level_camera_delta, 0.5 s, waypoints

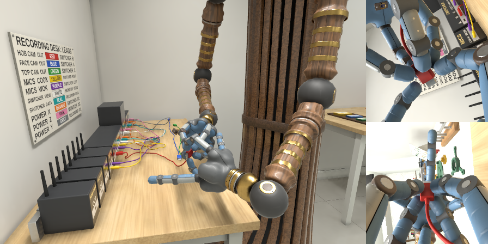R 19 269 667, -31 14 -94, 73 67 -14, 19, tips 0 -20 179, 20 0 179, -1 19 178, -19 0 178. L 5 272 649, -64 -9 76, 12 97 21, 33, tips 0 27 163, 142 0 161, 0 -26 162, -145 0 159. Base. Camera 436, -1 25 97, 100 3 0

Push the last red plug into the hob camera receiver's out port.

R482507498513505508484t499503499i497502499m502496498r503498499 L531508458489500493499t500499500i505500496m500500500r499500499 B500500500
